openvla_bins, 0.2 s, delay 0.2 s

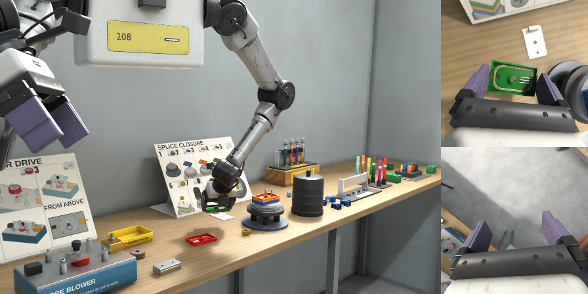R -200 -15 519, 56 83 6, 3 5 -100, 94. L -13 201 1474, -19 68 71, 96 -3 28, 85. Base. Camera 502, 1 -99 -15

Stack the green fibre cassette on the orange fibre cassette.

128 128 128 128 128 128 255 136 119 129 128 170 134 216 128 128 128
